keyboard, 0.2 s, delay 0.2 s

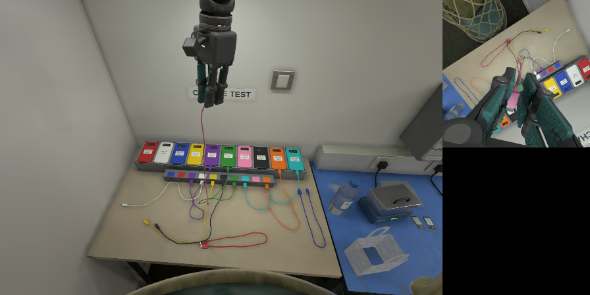R -25 277 456, -9 99 -8, -62 1 79, 14. Base. Camera 1676, 0 70 71, 100 0 0

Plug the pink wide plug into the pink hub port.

> x14
